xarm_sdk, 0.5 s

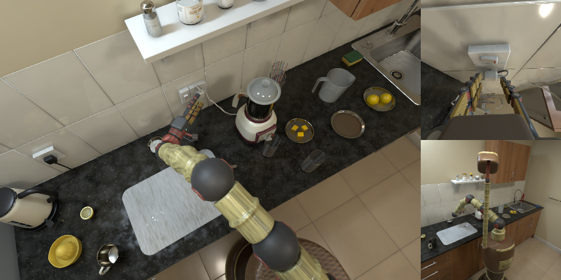R 837 199 191, 77 -64 -2, 2 -1 100, 48. Base. Camera 226 237 1062, 42 -5 -90, -23 -97 -5
arm.set_servo_cartesian([837.4, 199.2, 191.1, 91.3, 0.2, 50.0])
arm.set_gripper_position(312)
base.move(0.0, 0.0, 0.0)

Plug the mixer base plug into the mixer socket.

arm.set_servo_cartesian([830.5, 190.7, 191.0, 90.9, 0.1, 70.4])
base.move(-0.1, 0.0, 0.0)
